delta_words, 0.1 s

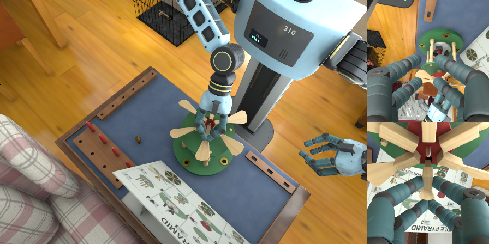R 87 643 276, -14 84 -52, 97 1 -24, 6, tips 19 -11 131, 19 11 131, -19 6 130, -19 -5 130. L 357 619 211, -49 78 38, -56 5 -83, 17, tips 18 16 131, 19 -16 131, -19 -15 131, -19 16 131. Base. Camera 884, 2 90 44, 100 -3 0

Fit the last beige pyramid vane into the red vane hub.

R down 6 close 6t500511495i501482492m500485493r500515493 L right 0 close 1t500500500i500500500m500500500r500500500 B500500500
